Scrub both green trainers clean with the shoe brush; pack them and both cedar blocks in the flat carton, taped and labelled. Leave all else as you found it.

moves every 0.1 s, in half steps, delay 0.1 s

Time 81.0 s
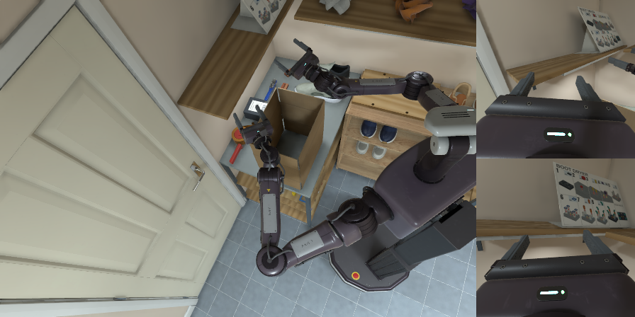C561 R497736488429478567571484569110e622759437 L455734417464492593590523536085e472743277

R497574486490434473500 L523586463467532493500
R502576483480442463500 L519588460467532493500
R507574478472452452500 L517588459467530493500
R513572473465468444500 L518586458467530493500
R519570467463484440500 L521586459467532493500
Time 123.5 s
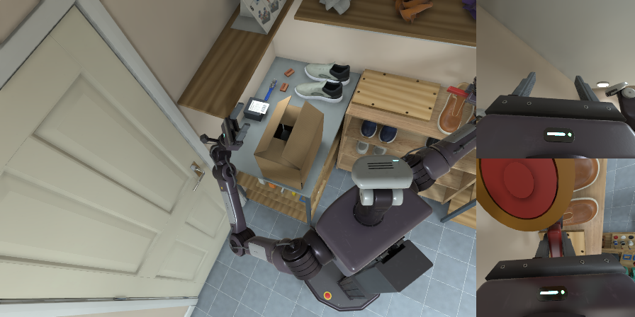C561 R701828459517593534445537425022e652730375 L461692387559422519522494403080e437784300

R479492500500500504500 L506508499497498504500
R457488505500500509500 L506514499497496506500
R431484510500500513500 L505518502493496508500
R407480516500500521500 L506524506491496512500
R389476521502500524500 L507530510490494515500
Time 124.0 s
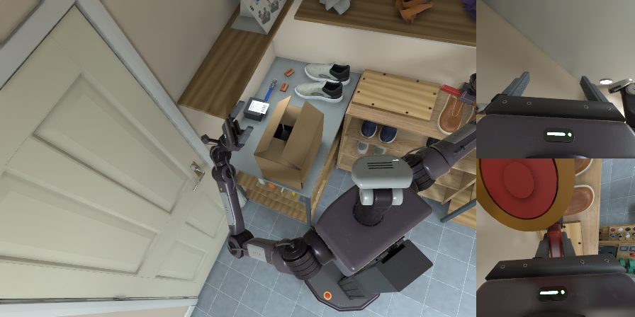C561 R691827461509593534442533426022e653728374 L462695388562425523525491404110e435783297

R379476524503500526500 L511538512489492517500
R378474527502500529500 L517546514484490520500
R376476528502500529500 L518552517481488524500
R376476528503500526500 L519558519480488527500
R378476531503500526500 L521564523479488529500
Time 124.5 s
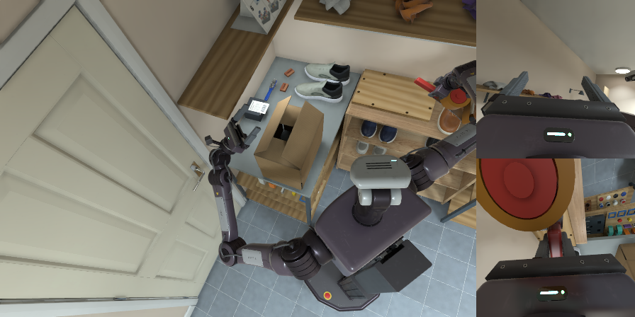C561 R658821469484592536434517427022e653728374 L466707393572442538535483408110e429776289

R379476533503498526500 L522572524476486531500
R380476535504498525500 L521576527475486534500
R381476537505500522500 L521578527475486534500
R382476538505500522500 L520578525475484534500
R384478538503500523500 L520580525473484535500
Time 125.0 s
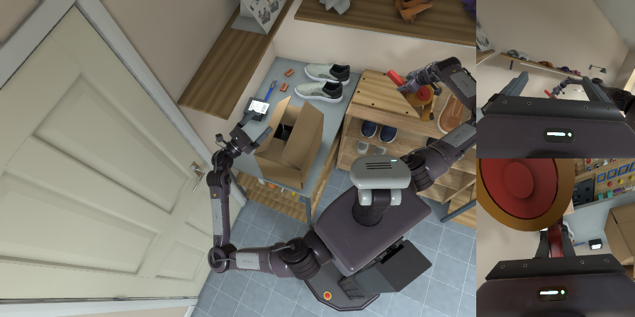C561 R624816480462584539432503427022e651734379 L472727402578476557553477418110e423765283

R385476539504500525500 L520580525473484535500
R383476540506498524500 L520578524473484535500
R384476542504498525500 L519578522473486535500
R384476542504500528500 L517578523475486534500
R383476540504500529500e450540543 L514576522475484534500
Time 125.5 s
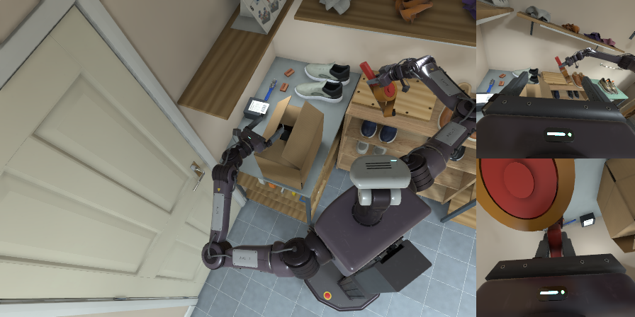C561 R591810493442570541434489426022e643745389 L478750410570517569571479433110e421757286

R383474540503500530500e441538543 L515574519475486534500
R384472538502500533500e433542545 L515566515478488530500
R383470536502500538500e427544542 L512558514480488527500
R384470533500500543500e418544537 L511552512481488524500
R383468531500500546500 L510548510483490523500
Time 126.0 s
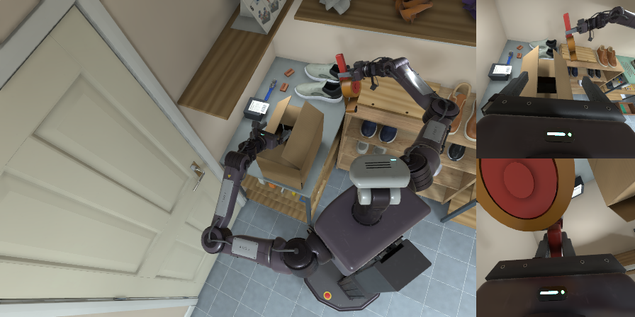C561 R558804505422546543441469425022e628757400 L482770416550551570584489447110e422751298

R390468527500502546500 L507540508485492519500
R400468525497502545500 L506532506490492515500
R418472517498502538500 L504524503492494511500
R437476509498502530500 L504520500494496510500
R461482503500500521500 L504512498495496507500
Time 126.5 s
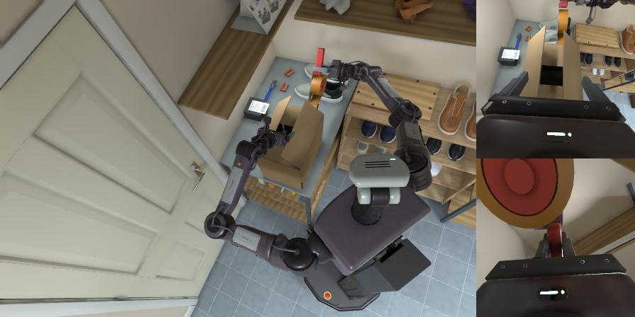C561 R530797515410511543459446427022e603766407 L484782420535567565589497455110e426748309

R476486497499500512500 L504508498496498505500
hold
R499492489499500503500
L502498495
L500498496500500500500
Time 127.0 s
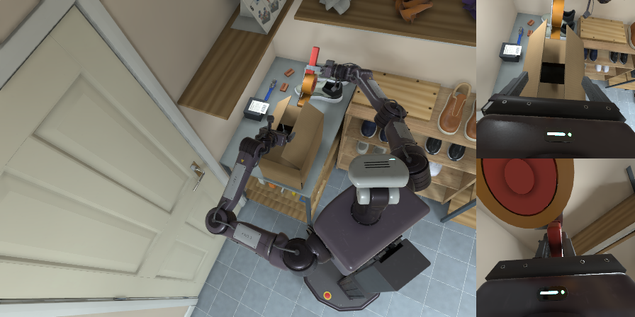C561 R524796517410501543464442427022e592766409 L485784421531570564590499457110e427747312

hold
R499494489499500503500
L499498494
R501494488 L498498492
L498498492
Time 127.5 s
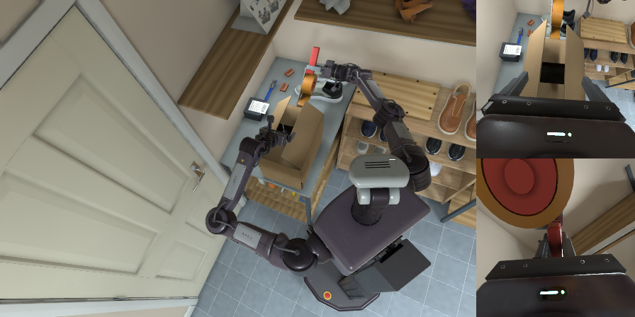C561 R523796517410500543465441427022e591765409 L484784421531571564590499457110e427747312

hold
hold
hold
L499506498
L500520500
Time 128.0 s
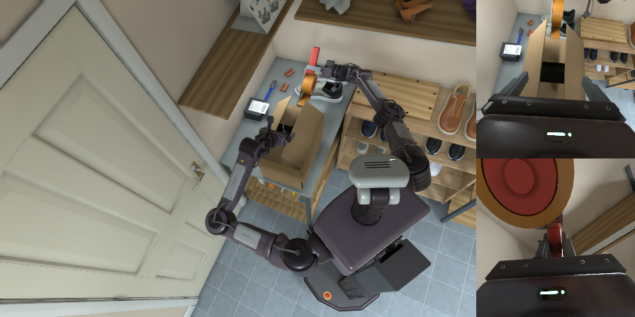C561 R523796517410500543465441427022e591765409 L484784420531571564590499457110e427747311

L502538504
L503552505
L504562503
L503564501
L501564497
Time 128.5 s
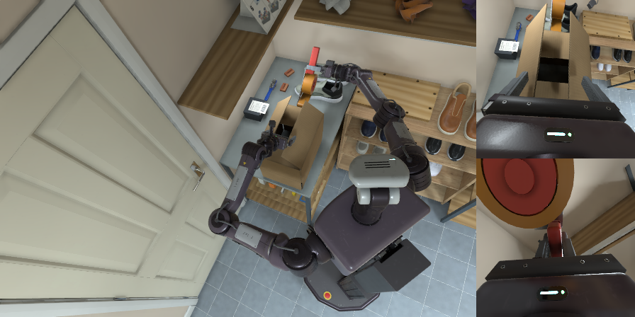C561 R523796517410500543465441427022e591765409 L485798422531571563590499457110e428753312

L499562494
R498496483500500500500 L499558494
R495498478499500498500 L498550496
R492502473 L499544494
R490502469499498498500 L499540494498500501500
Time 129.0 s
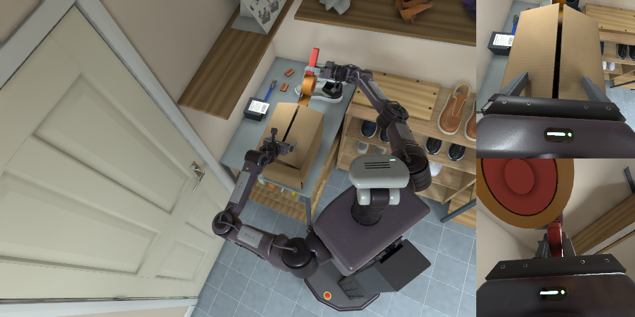C561 R523796515410501543465441427022e594767408 L485812423531570564590500457110e429760310

R491502471498496496500 L499536494
R491498475 L499530494
R489498476 L496524493
R488498474
R492496481
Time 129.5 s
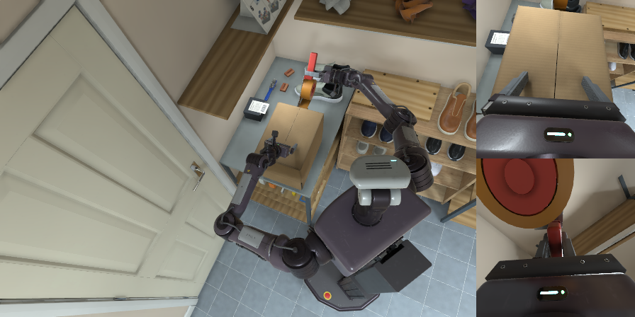C561 R520797509409503542464442427022e601772405 L485816423531569565590500457110e430762310

R492494486
R491482487496498502500
R491468482498498501500
R488452477502498499500
R485440472506498499500
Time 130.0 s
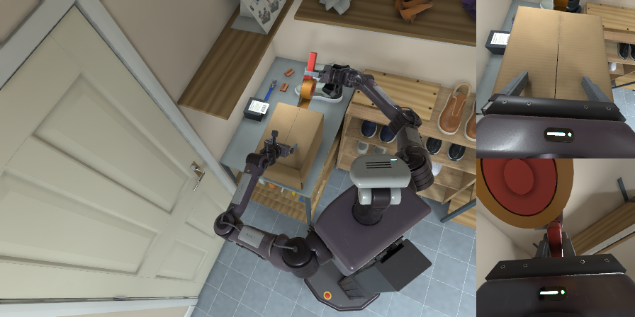C561 R520793507410504542462446424022e606773403 L485816423531569565590500457110e430762310

R486438469508498498500
R485438467510498497500
R479434461519498492500e527482499
R475432457527498488500
R475436454529498487500
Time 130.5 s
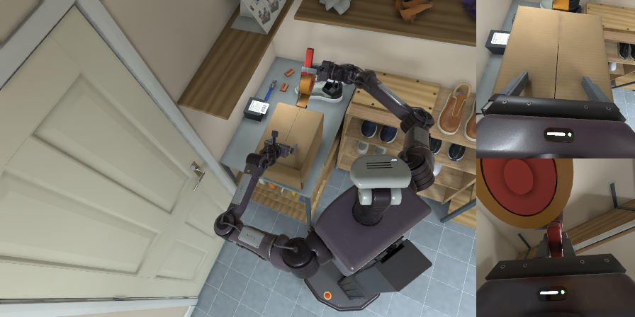C561 R516777499410504543459465416022e615771401 L485816423531569565590500457110e430762310

R477444449529498487500
R470460436529500487500
R465474426529500487500
R466488428527498488500
R468498436526498488500
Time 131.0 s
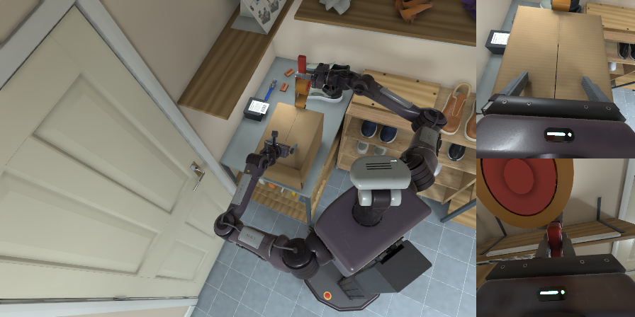C561 R508766483410504543456495410022e624768398 L485816423531569565590500457110e430762310

R466502432522500490500
R463504427519500490500
R461506423519500490500
R460508422519500490500e502502499 L497518495
R458510418519498490500 L494510494
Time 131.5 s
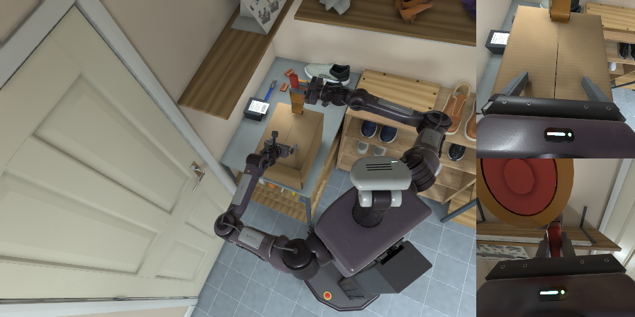C561 R499765463411503545457519412022e627768396 L485816423531569565590500457110e430762310

R457512416519498490500 L491500491
R457514416519500490500 L486478491
R459516415518500491500 L477454492
R460516413516498491500 L450452495
R459518411516498491500 L420468500
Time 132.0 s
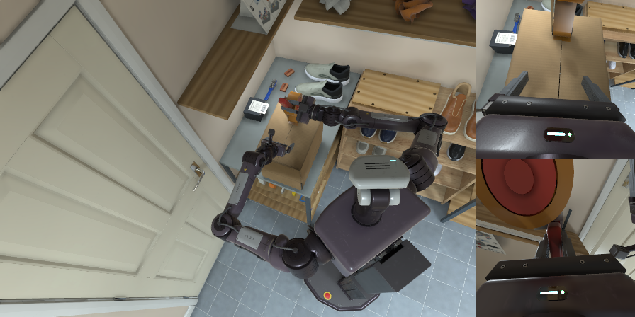C561 R488767441411503545460541418022e625771395 L481810422531570564590500456110e428760309

R457522412516500491500 L401484506
R454522411515500490500 L397496510
R454524411515500490500e451540497 L409510513
R457524412514498492500 L431524512
R458526409514498492500 L466538509
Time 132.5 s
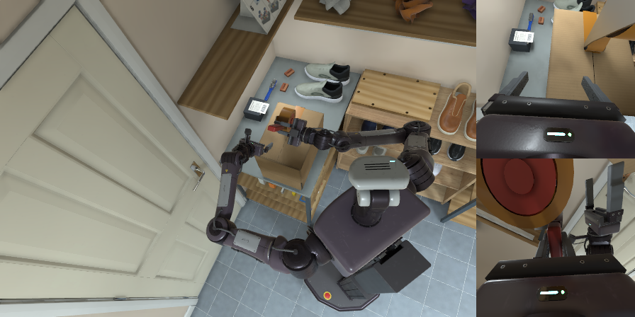C561 R476771418411503546465560428022e616781395 L455809425531571564590499456110e425755305

R457526407512500493500 L493544508
R456528406512500493500 L505536504
R453530405514498492500 L505522502
R453532405514498492500 L504520498
R453532409512500493500e418540462
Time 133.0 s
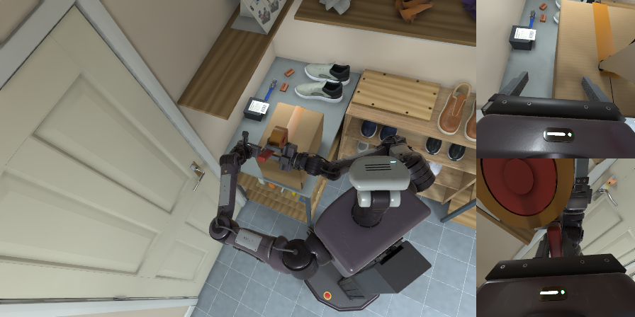C561 R464777393411502546471576441022e598794388 L453816427532570564590499456110e427758307

R456530415509500495500e422532460 L499518498
R459526420505500497500
R466522428503500496500
R469518435501498497500
R475506445498498501500
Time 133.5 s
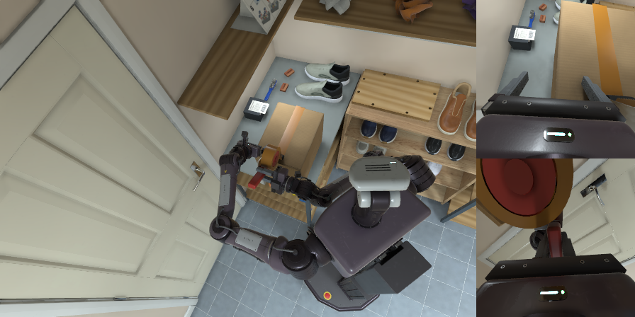C561 R454782371412502547477585453022e578803377 L453817427533569564590498456110e427758308

R482498458
R489508476496500502500
R497516490
R505518504
R509514513
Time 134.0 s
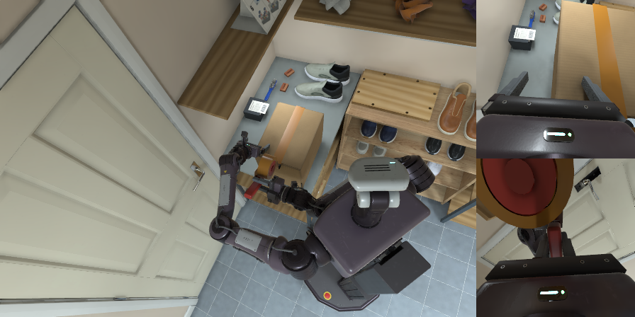C561 R450786364411502546477584451022e572805370 L452817427533569564590497456110e427758308

R507518510504500498500
R507526508e507496510
R506532506e507496510
R505534509
R505532509
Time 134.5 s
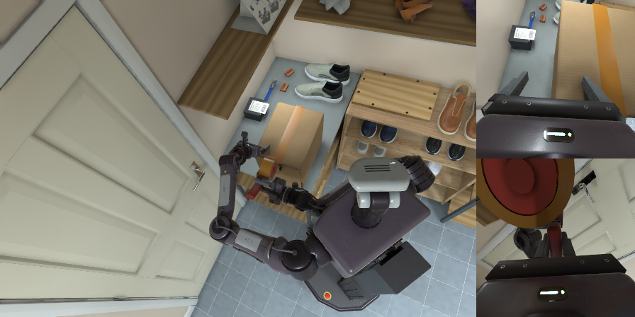C561 R450793365411502546476583450022e575805371 L452817427533569564590497457110e427758308

R507530508
R507522508
R503514505
R491504480
R482498458
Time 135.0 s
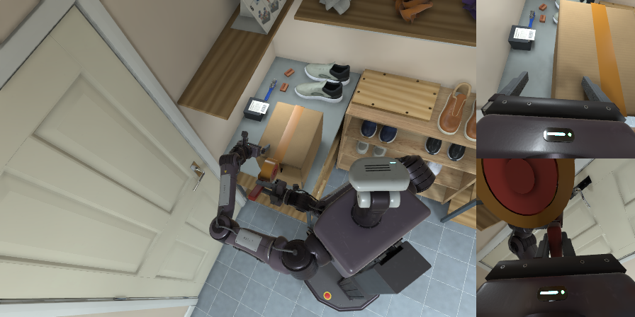C561 R451800365412502547477584451022e577806371 L453817427533569564590497456110e427758308

R485494463
hold
hold
R504498503
R504496503 L504516498
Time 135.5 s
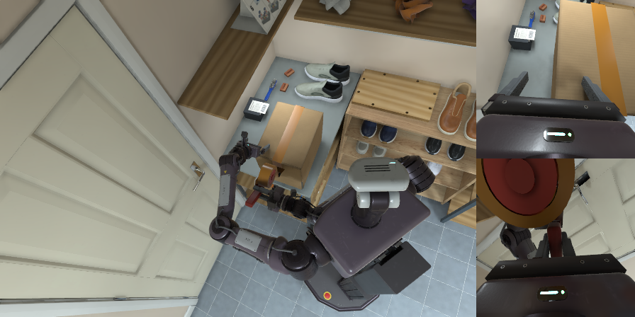C561 R448799359412502547477585452022e572807366 L453817427533569564590497456110e427758308

R502486499 L500506496
R500472496504500498500 L499494494
R499452489504498498500e485492510 L497470495
R502438483503492501500e488490520 L496446493
R512444468506476503500e517484545 L498434492
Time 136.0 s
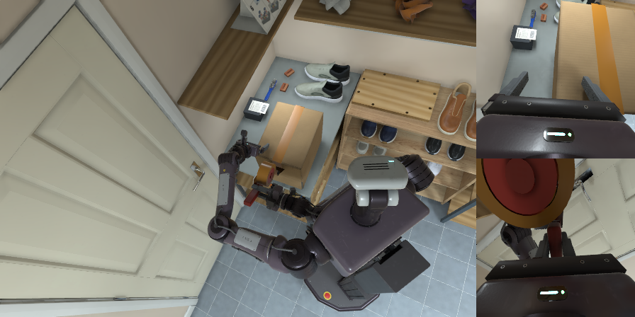C561 R447792358411503545478585452022e570807366 L451812426532570564590499457110e427757307

R521460455507458505500e549474574 L507432487500504500500
R529470444507444505500e568458593 L536432474501514493500
R537476437510434506500e569440599 L566438458500522487500
R540476431511430508500e558428596 L589446445502528483500
R541478428510430506500e538426579 L600454437502534478500
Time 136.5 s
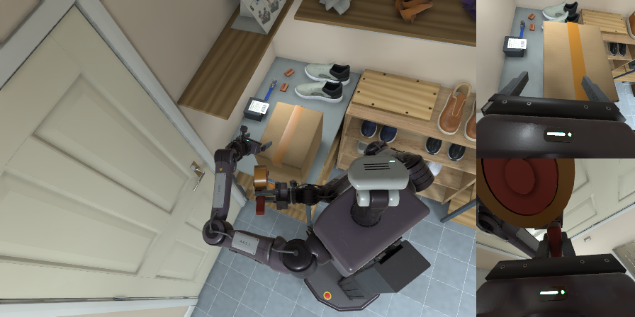C561 R453782344400496498497587451022e583798385 L460795419543568560584494446110e424751303

R539480433509436504500e522432561 L604458431499536478500
R536484444509446504500e508444544 L598458434500534479500
R531486456507456505500e496458531 L586464445502528483500
R523488467506466503500e492470523 L569472456501522486500
R518492479505476502500e493480513 L547480470501516488500
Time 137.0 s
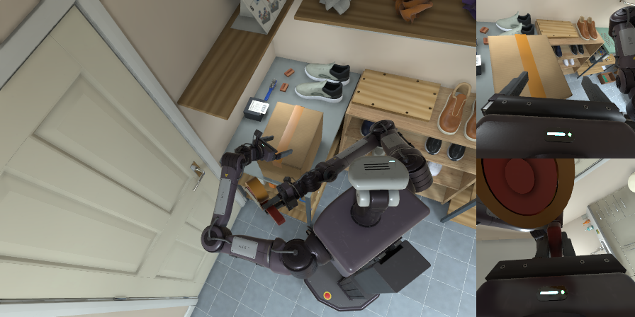C561 R462778328415494448518590460022e588782400 L486784403570557544562481424110e422752298

R512494489504486503500e495488507 L529488482499510494500
Re497494504 L516494491
L507498496500502500500
R504496498
R503498496502500504500
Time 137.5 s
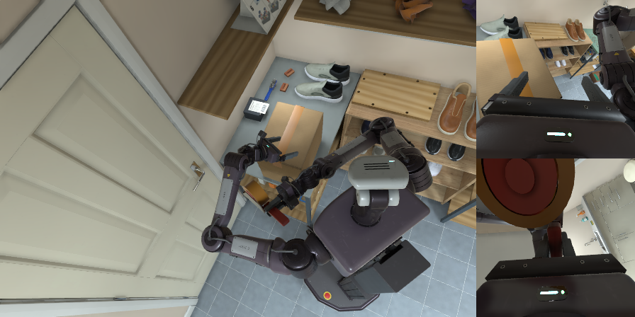C561 R464777326420494441521591463022e587779402 L491782399575554539556479420110e422752298

hold
hold
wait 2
R504496500 L504498500
R507498501 L507500501
R505498502
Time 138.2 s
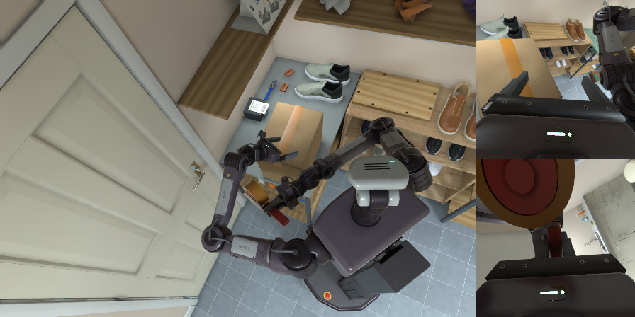C561 R464777326420494440520591463022e587780402 L491782399575554539556479420110e422752298

hold
hold
hold
B501501503
L504498498 B506507514
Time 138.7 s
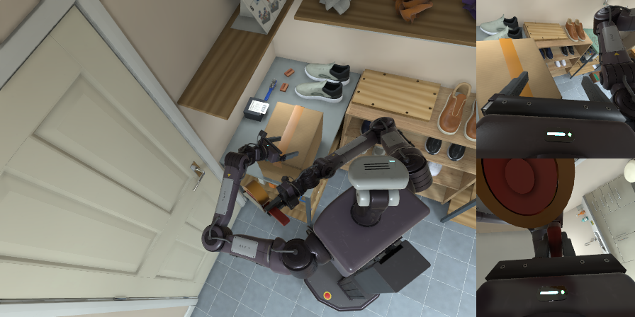C561 R464777326420494440520591463022e588779402 L491782400575554539557479420110e423753299

B514517531
R494500497501500502500 B522526546
B526531557
B528533562
B527532559
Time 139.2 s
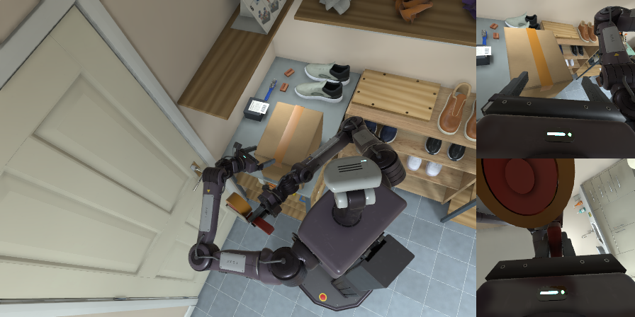C561 R444778314430493429526591466022e559780407 L459783391568554550569478430110e410752283

B522527549
B515519535
L522494502501500502500 B508509518
L519496506 B504502508
B509501512
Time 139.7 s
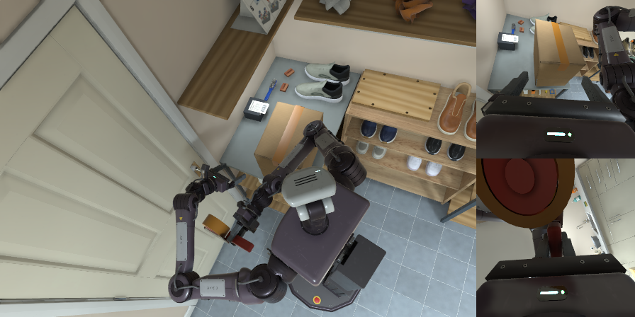C561 R428778299441494419530591471022e525780409 L432782377560553560577479440110e396753261

B519504525
B529507537
B536509546
B540511550
B540511551
